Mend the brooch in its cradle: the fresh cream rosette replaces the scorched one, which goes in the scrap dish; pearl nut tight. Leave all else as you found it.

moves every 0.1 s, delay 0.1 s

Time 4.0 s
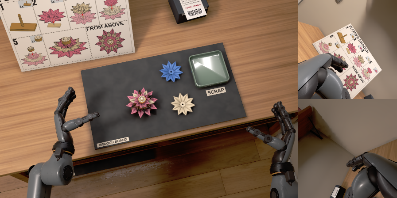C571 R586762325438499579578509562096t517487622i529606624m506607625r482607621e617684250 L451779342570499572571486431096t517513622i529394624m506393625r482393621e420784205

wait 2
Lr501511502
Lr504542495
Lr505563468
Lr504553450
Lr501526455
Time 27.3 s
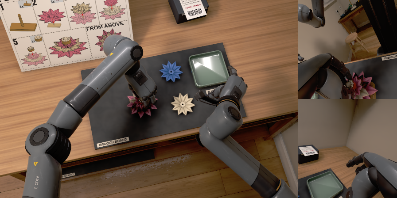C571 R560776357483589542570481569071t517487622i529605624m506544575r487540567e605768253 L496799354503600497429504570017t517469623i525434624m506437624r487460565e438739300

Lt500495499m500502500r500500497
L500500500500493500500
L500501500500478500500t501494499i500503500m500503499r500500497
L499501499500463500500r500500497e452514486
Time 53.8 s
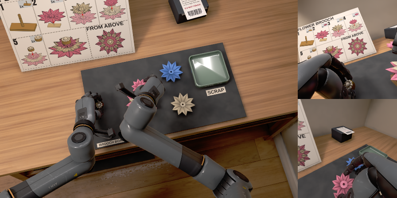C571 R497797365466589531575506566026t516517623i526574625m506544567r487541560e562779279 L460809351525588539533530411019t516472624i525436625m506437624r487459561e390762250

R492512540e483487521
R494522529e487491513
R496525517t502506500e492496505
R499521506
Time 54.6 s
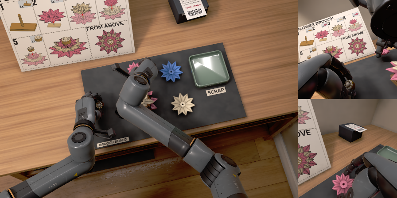C571 R493809384465589531575506566026t517517624i526574625m506544567r487541560e553774287 L460809351525588539533530411019t516472624i525436625m506437624r487459561e390762250

hold
R500507499500500499500
R500514499500500498500
R500514499
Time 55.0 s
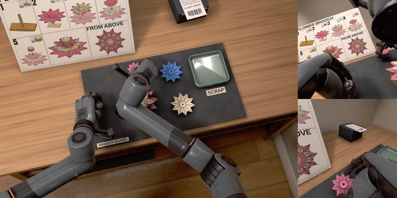C571 R493810384466589531575506566026t517517624i526574625m506544567r487541560e553774287 L460809351525588539533530411019t516472624i525436625m506437624r487459561e390762250

R500510500t500505499i499496499
R500506500t500502500i500498500
Rt500499500i500501500
Rt500498500i500501500
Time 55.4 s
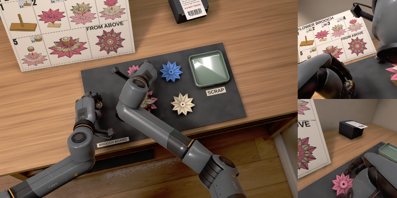C571 R493815384467589531575505566026t517517623i526575625m506544567r487541560e552775286 L460809351525588539533530411019t516472624i525436625m506437624r487459561e390762250

Rt500497500i500502500
Rt500496500i500502500
Rt499495500i500504500
Rt499495500i500503500
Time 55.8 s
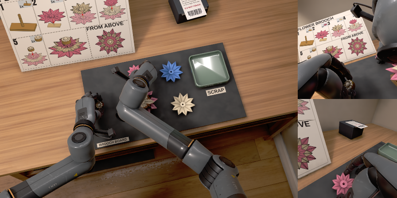C571 R493815384467589531575505566029t518515623i526577625m506544567r487541560e552775286 L460809351525588539533530411019t516472624i525436625m506437624r487459561e390762250

R500499500t499495500
R500491500
R500479499m500500501r500500501
R501468497501498500500t500501500m500500504r500499504e508497504
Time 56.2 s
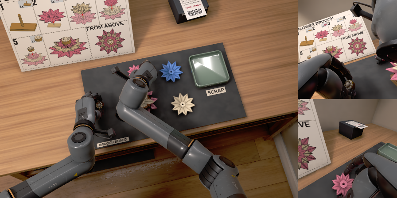C571 R493814384467589531575505566035t517510624i527580625m506544567r487541560e552775286 L460809351525588539533530411019t516472624i525436625m506437624r487459561e390763250

R504462492500495500500t500499500i500503500m500500506r500499505e514498503
R508467483500490500500t500494500i501509500m500500506r500499505e522502495
R511478476500485500500t500492500i501510500r500500503e530506487
R513489472500483500500m500500502r500500502e535507483
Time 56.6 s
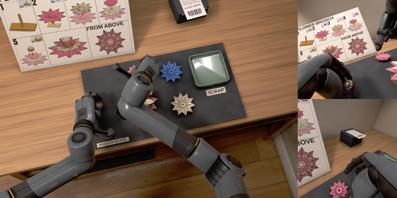C571 R495799380464589528569505572038t517509624i527583625m506544572r487540565e559774286 L459809351525588539533530411019t516472624i525436625m506437624r487459561e390762250

R514497470499482500500m500500501
R513501470499481500500
R513502471500481501500
R512501473500483501500
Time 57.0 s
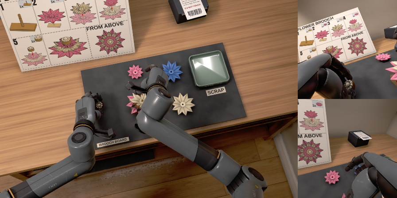C571 R500796366458589518547505588048t517502623i528590625m506544574r487540566e574777277 L460809351525588539533530411019t516472624i525436625m506437624r487459561e390763250

R511501475499485500500
R509501481499488500500
R505500487500492501500
R502500494500496501500
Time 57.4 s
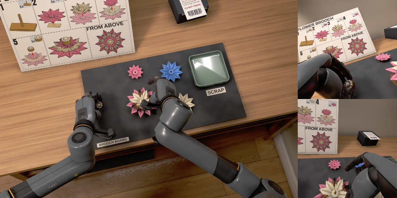C571 R505797355455589508526505596049t517502623i528590625m506544575r487540566e586776269 L460809351525588539533530411019t516472624i525436625m506437624r487459561e390762250

hold
hold
R495506501e499499503
R490512501 Lt502496499i500503499m500501500
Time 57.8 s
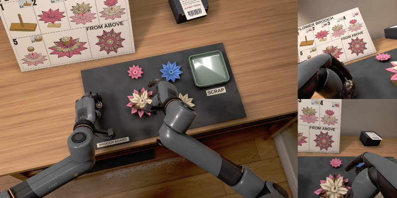C571 R505797354454589506523505597049t517502623i528590625m506544575r487540566e588776267 L460809351525588539533530411019t516472624i525436625m506437624r487459561e390763250

R488516502500499500500
R488518502
R493516501
R498512500
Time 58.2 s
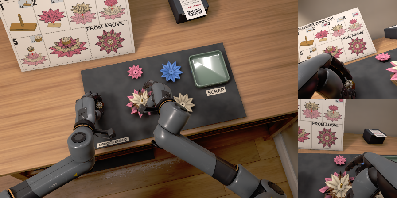C571 R501803355454589506522505597049t517502623i528590625m506544575r487540566e585777269 L460809351525588539533530411019t518472623i525436625m506437624r487459561e390762250

R500507499
Lt499496499
hold
Rt500503500i500498500
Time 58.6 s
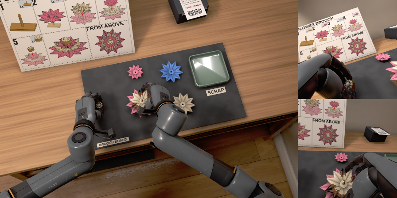C571 R500807354454589506522505597049t517502623i528590625m506544575r487540566e584778268 L460809351525588539533530411019t517472623i525436625m506437624r487459561e390762250

Rt500505500i500496500
Rt500505500i500495500
Rt500505500i500495500
Rt500505500i500495500
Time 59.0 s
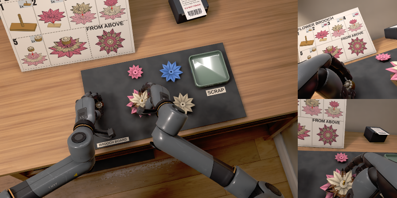C571 R500807354454589506522505597044t517505623i527587625m506544575r487540566e584778268 L460809351525588539533530411019t516472623i525436625m506437624r487459561e390762250

Rt500501500i500499500
Rt500504500i500497500m500500499r500500499
Rt500505500i500496500m500500497r500500497
Rt500506500i500495500
Rm500500497r500500497
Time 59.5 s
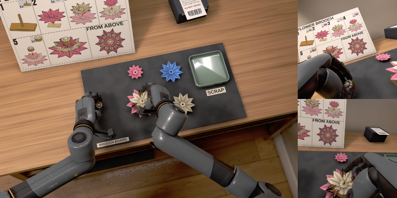C571 R500807354454589506522505597041t517507623i527584625m506544573r487540565e584778268 L460809351525588539533530411019t516472623i525436625m506437624r487459561e390762250

Rt500506500i500495500m500500497r500500497
Rm500500497
Rm500500497r500501498
R500499500
R500495500
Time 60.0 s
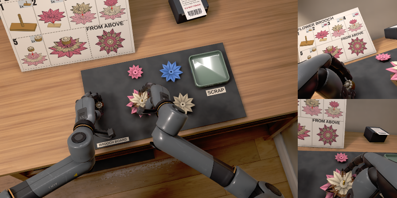C571 R500807354454589506522505597040t517507623i527584625m506544568r487541561e584778268 L460809351525588539533530411019t516472623i525436625m506437624r487459561e390762250

R500490500
R500487500
R500486500
R502483501
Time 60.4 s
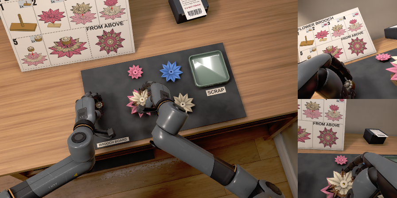C571 R500802354454589506522505597040t516507623i527584625m506544568r487541561e584778269 L460809351525588539533530411019t516472623i525436625m506437624r487459561e390762250

R507481504500502500500
R521487511500508500500
R534495519500513500500e508496499
R542500523500516500500e509496498
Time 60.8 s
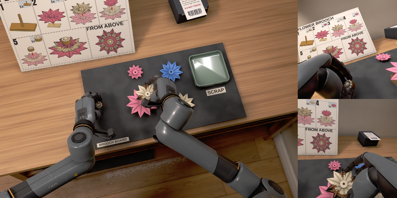C571 R507796358455589510530505595040t516508623i527584625m506544568r487541561e585776270 L459809351525588539533530411019t516472623i525436625m506437624r487459561e390762250

R545502524500517500500e507497497
R546504524500517499500e505498498
R545503524500517499500e503498500
R545502525500517500500e502498502
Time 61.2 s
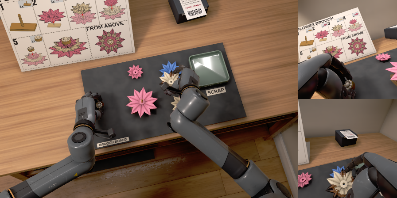C571 R527797369459589520553505585040t516508623i527584625m506544568r487541561e589775269 L460809351525588539533530411019t516472623i525436625m506437624r487459561e390762250

R545503525500517500500e501497504
R545503525500517499500e500497506 Lt502497499
R545504525500517499500e499497507
R540508522501516500500e498498507
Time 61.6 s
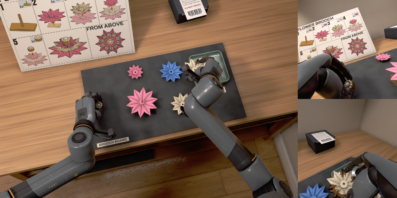C571 R548798380465589530573506568040t516508623i527584625m506544568r487541561e589774270 L460809351525588539533530411019t517472623i525436625m506437624r487459561e390762250

R534513519501514500500
R521516511500509499500
R509516504t502505501m500500499r500501499 Lt499496500
R502510501
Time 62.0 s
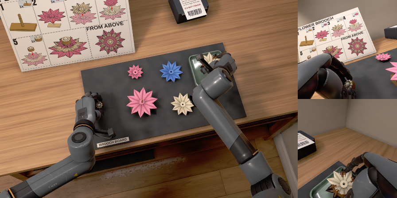C571 R560804387471589535584505555040t516508623i527584625m506544568r487541561e588773273 L460809351525589539533530411019t518472623i525436625m506437624r487459561e389763250

hold
hold
hold
R499506499
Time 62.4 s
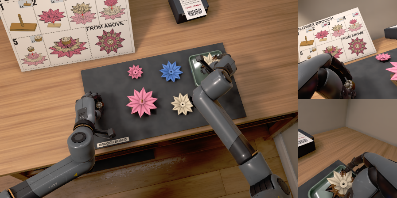C571 R561806387471589536584505555040t518507624i527584625m506544567r487542560e588774272 L460809351525588539533530411019t516472624i525436625m506437624r487459561e389763250

R498512498
R499515497
R499514497
R499511498
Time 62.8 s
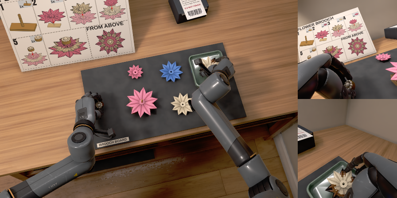C571 R560811386471589536584505555040t518507624i527584625m506544567r487542560e587775271 L460809351525588539533530411019t516472624i525436625m506437624r487459561e389763250

R500508500t500504500i500496500
R500504500t500501500i500499500
Rt500499500i500501500
Ri500501500
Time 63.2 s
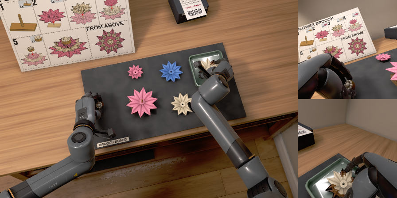C571 R560814386471589536584505555040t518507624i527584625m506544567r487542560e586776271 L460809351525588539533530411019t516472624i525436625m506437624r487459561e389763250

Rt500498500i500502500
Rt500497500i500502500
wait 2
R500492500t499498500
R499482498t499497500i500502500e505496502
R494476489500499500500t499498500i500504500m500500503r500499503e508497497
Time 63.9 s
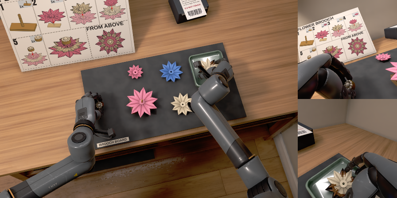C571 R560813386471589536584505555045t518504624i527587625m506544567r487542560e586776271 L460809351525588539533530411019t516472624i525436625m506437624r487459561e390763250

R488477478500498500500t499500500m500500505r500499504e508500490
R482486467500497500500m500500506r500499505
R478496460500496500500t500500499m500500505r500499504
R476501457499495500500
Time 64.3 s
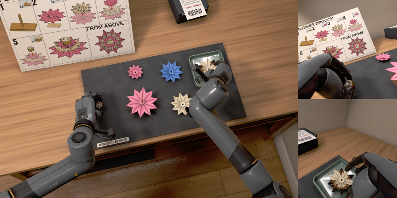C571 R555804377470589535582505557048t517502624i528590625m506544571r487541563e590776266 L460809351525588539533530411019t516472624i525436625m506437624r487459561e390762250

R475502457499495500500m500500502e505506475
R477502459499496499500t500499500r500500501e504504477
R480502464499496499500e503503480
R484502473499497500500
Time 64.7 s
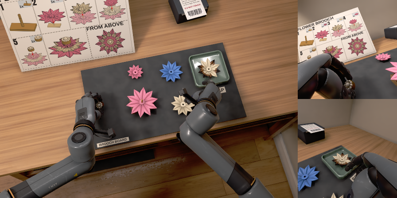C571 R544804358469589533578504562049t517502623i528591625m506543575r487540566e591779255 L460809351525588539533530411019t516472624i525436625m506437624r487459561e390763250

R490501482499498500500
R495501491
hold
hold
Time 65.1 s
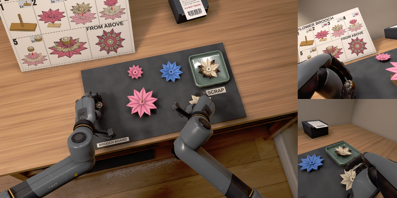C571 R539805350468590531576504565049t517502623i528591625m506544575r487540567e592779250 L460809351525588539533530411019t516472624i525436625m506437624r487459561e390762250

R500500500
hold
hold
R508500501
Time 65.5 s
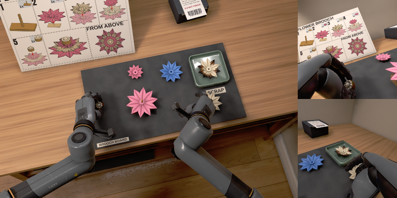C571 R539805350468590531576505565049t517502623i528591625m506544575r487540567e591779250 L460809351525588539533530411019t516472624i525436625m506437624r487459561e390763250

R517500501
R527500501
R536500502e520488486 Lt502496499i500502500
R538500502500499500500e521486486
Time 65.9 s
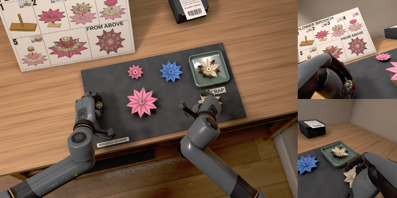C571 R546805350468590531576505565049t517502623i528591625m506544575r487540567e595778247 L460809351525588539533530411019t516472624i525436625m506437624r487459561e390763250

R535500502e517487487
R526500502
R517500501
R509500500
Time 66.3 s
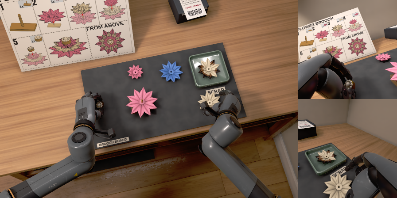C571 R561805351468590530575505566049t517502623i528591625m506544575r487540567e602772241 L460809351525588539533530411019t518471624i525435625m506437624r487459561e390762250

Lt499497499i500503499
hold
hold
R496506503
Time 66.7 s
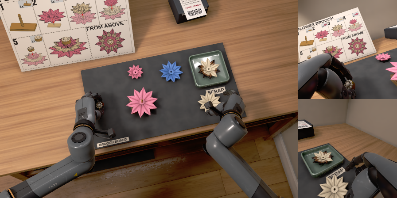C571 R563805351468590530575505565049t517502623i528591625m506544575r487540567e603772240 L460809351525588539533530411019t517472623i525436625m506437624r487459561e390762250

R492512506
R491516508
R492518507
R495515504
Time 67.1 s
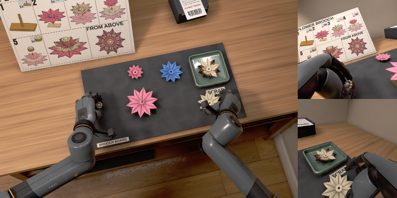C571 R561810353468590530575505566049t517502623i528591625m506544575r487540567e601774243 L460809351525588539533530411019t516472623i525436625m506437624r487459561e390762250

R498511501
R500506500
hold
hold
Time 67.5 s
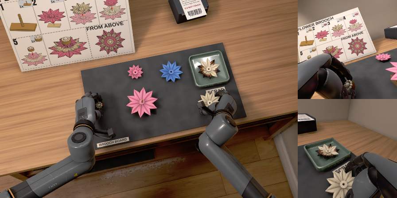C571 R559815354468590530575505565049t517502623i528591625m506544575r487540567e598775243 L460809351525588539533530411019t516472623i525436625m506437624r487459561e390762250

Rt500503500i500498500
Rt500505500i499496500
Rt500505500
Rt500505500i500496500
Rt500504500i500496500
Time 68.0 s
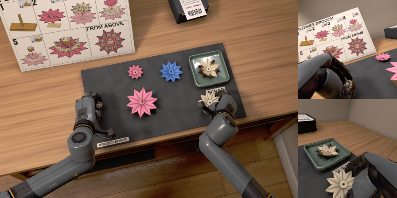C571 R559815354468590530575505565043t517506623i527587625m506544575r487540567e599775243 L460809351525588539533530411019t516472623i525436625m506437624r487459561e390762250

Rt500504500i500496500
Rm500500499r500500499
Rt501504500i500496500m500500497r500500497
Rt501505500i500495500
Rm500500497r500500497
Rt500505500m500500497r500500497
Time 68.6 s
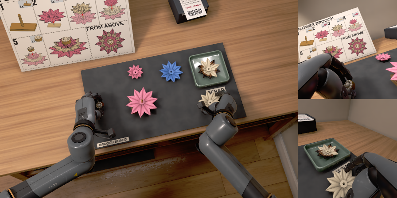C571 R560815354468590530575505565040t517508623i527585625m506544572r487540564e599775243 L460809351525588539533530411019t516472623i525436625m506437624r487459561e390762250

Ri500495500m500500497
Rm500500497r500501498
R500499499r500501498
R500491500e505496501
